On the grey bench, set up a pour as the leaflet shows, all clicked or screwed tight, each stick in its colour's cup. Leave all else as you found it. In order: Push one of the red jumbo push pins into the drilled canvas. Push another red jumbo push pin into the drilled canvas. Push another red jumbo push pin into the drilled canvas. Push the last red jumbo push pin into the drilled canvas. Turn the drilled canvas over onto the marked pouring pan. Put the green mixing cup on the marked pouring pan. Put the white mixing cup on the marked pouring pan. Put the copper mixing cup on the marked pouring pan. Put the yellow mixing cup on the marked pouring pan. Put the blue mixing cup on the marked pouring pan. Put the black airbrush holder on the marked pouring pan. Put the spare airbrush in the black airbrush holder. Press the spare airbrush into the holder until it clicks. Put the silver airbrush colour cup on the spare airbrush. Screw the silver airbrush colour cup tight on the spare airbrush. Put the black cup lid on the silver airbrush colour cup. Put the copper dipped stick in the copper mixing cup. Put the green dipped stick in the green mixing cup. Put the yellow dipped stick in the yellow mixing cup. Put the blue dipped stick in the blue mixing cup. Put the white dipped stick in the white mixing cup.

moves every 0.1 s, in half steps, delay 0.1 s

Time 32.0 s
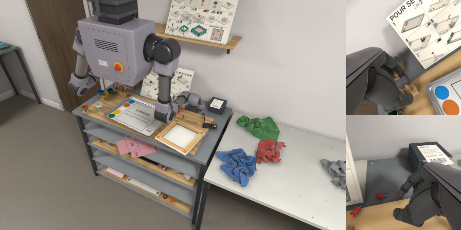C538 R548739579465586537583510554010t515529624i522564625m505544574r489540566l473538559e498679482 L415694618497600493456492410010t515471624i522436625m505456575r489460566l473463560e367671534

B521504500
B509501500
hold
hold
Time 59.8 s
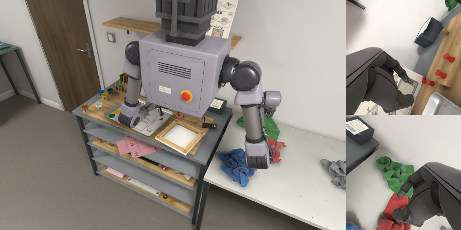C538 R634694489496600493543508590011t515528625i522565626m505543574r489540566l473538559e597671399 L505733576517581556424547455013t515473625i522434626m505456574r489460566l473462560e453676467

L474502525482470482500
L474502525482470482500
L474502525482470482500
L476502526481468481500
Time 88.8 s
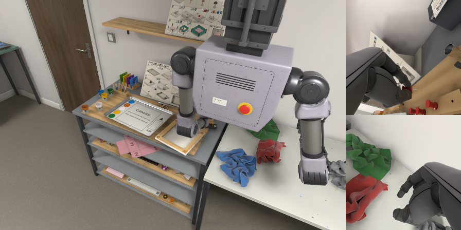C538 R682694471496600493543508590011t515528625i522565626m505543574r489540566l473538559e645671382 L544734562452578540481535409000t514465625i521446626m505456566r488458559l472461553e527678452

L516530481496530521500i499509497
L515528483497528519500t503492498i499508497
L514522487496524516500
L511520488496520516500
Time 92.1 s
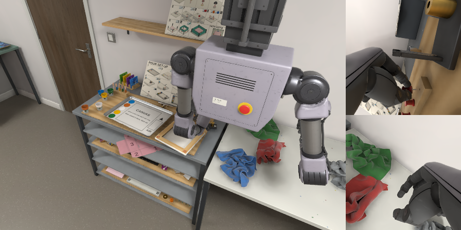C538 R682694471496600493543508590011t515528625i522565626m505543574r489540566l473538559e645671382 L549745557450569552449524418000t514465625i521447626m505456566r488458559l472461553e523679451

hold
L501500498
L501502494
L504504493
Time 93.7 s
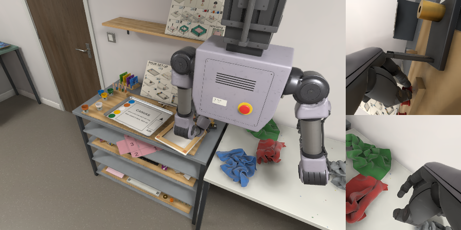C538 R682694471496600493543508590012t515528625i522565626m505543574r489540566l473538559e645671382 L550747555450569552448524418000t514465625i521447626m505456566r488458559l473461554e524678451

Rt500475501i502527501m500517537
Rt500466499i503531499m500541547
Rt500470497i503528496m500553535
Rm500543515
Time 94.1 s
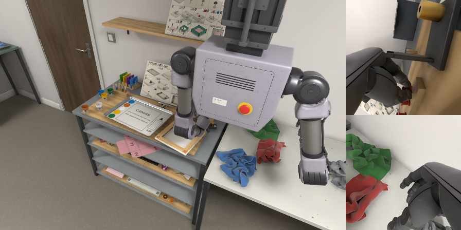C538 R682694471496600493543508590066t515500626i525595627m505568619r489540566l473538559e645671382 L550747555450569552448524418000t514465625i521447626m505456566r488458559l473461554e524678451

Rm500528502
hold
hold
Lt501494499i499506498
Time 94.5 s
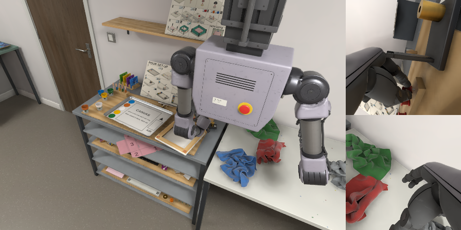C538 R682694471496600493543508590096t515488623i526606624m505606625r489540566l473538559e645671382 L550747555450569552448524418000t514465625i521447626m505456566r488458559l473461554e524678451

Lt500498500i500502500
Lt500501500i500499500
hold
Li500499500
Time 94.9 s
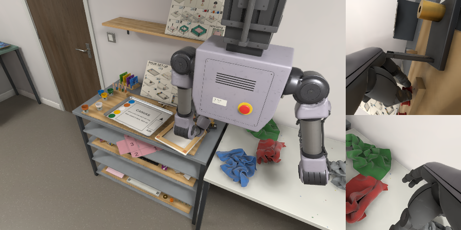C538 R682694471496600493543508590096t515488623i526606624m505606625r489540566l473538559e645671382 L550747555450569552448524418001t513467625i521445627m505456566r488458559l473461554e524678451

Lt500501500i500499500
Lt500503500i500496500
Lt501506499i501492499m500500503r500501502l500500502
Lt501507499i501490499m500500505r500501505l500501504
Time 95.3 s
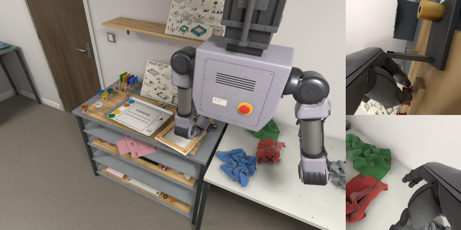C538 R682694471496600493543508590096t515488623i526606624m505606625r489540566l473538559e645671382 L550747555450569552448524418005t514469625i521442626m505456567r488459559l473462554e524678451

Lm500500506r500501505l500501504
Lt500502500r500501504l500501503
Lt500499500m500500503r500500503l500500502
hold
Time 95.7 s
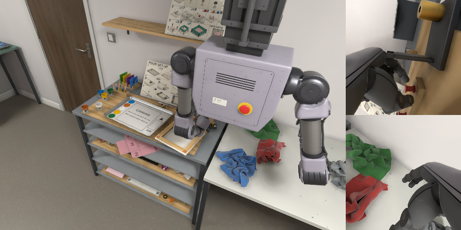C538 R682694471496600493543508590096t515488623i526606624m505606625r489540566l473538559e645671382 L550747555450569552448524418014t514474625i522434625m505456573r489460565l473463558e524678451

Lr500500501
hold
hold
hold
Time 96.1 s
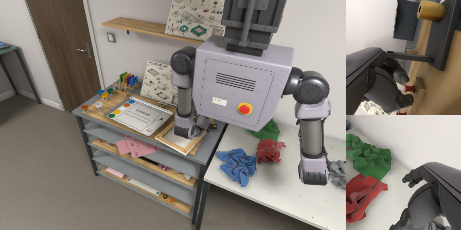C538 R682694471496600493543508590096t515488623i526606624m505606625r489540566l473538559e645671382 L550747555450569552448524418012t515473624i522434626m505456574r489460566l473462559e524678451

hold
L502496501
L505486496
L510474489
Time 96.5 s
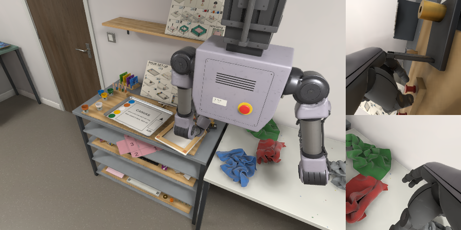C538 R682694471496600493543508590096t515488623i526606624m505606625r489540566l473538559e645671382 L550746556450569552448524418012t515473624i522434626m505456574r489460566l473462559e524678451

L514460482
L515448483
L513442489
L509444491
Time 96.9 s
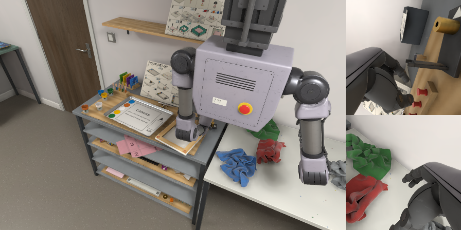C538 R682694471496600493543508590096t515488623i526606624m505606625r489540566l473538559e645671382 L553737552451570552448524418012t515473624i522434626m505456574r489460566l473462559e526678445

L505464496
hold
hold
L500500500
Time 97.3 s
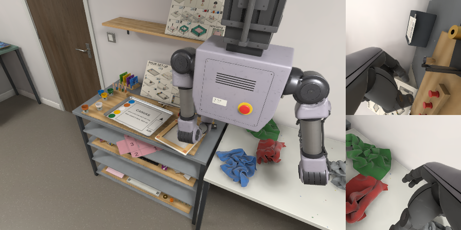C538 R682694471496600493543508590096t515488623i526606624m505606625r489540566l473538559e645671382 L554731552450569552448524418012t515473624i522434626m505456574r489460566l473462559e528677440

hold
Lt500505501i501493502m500500506
Lt500517502i502480503m500494525
Lt500531500i503471501m500468545
Lt501534498i503471498m500443544
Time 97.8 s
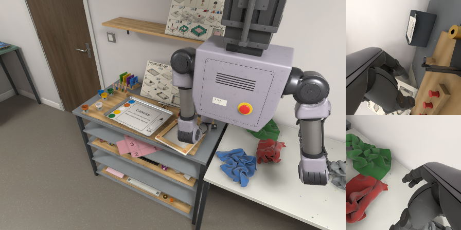C538 R682694471496600493543508590096t515488623i526606624m505606625r489540566l473538559e645671382 L554731552450569552448524418040t514488626i524416628m505451600r489460566l473462559e528677440

Li502479496m500450525
Lm500465506
Lt500504499m500485500
hold
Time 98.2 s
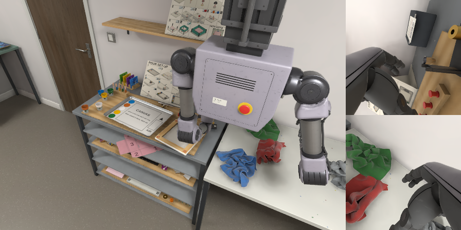C538 R682694471496600493543508590096t515488623i526606624m505606625r489540566l473538559e645671382 L554731552450569552448524418096t515511623i526395625m505396626r489460566l473462559e528677440

hold
B499503499
B495512498
B489525495
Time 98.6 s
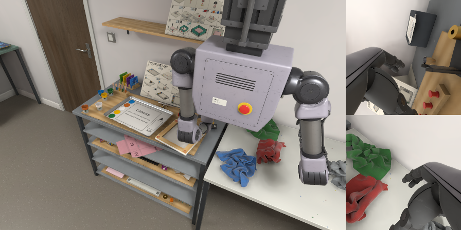C538 R681694471496600493543508590096t515488623i526606624m505606625r489540566l473538559e644671382 L553731552451569552448524418096t515512623i526395625m505393626r489460566l473462559e526677440

B482539493
B478549490
B476556489
B475558489
